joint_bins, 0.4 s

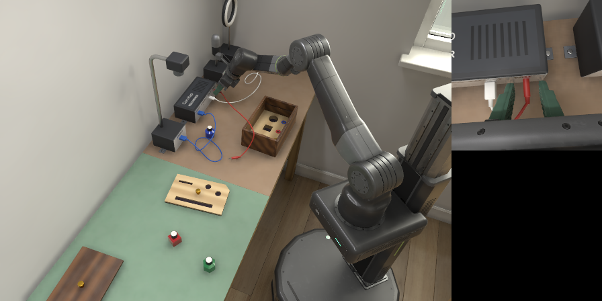R joints 85 69 51 -148 -39 -60, 256 -768 53, 37 -38 -85, -72 -69 -1, 34. Torso joints 450. Base. Camera 756 493 1133, -26 -62 -74, -92 39 0

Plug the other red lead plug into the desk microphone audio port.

131 103 162 150 134 107 78 128 128 128 128
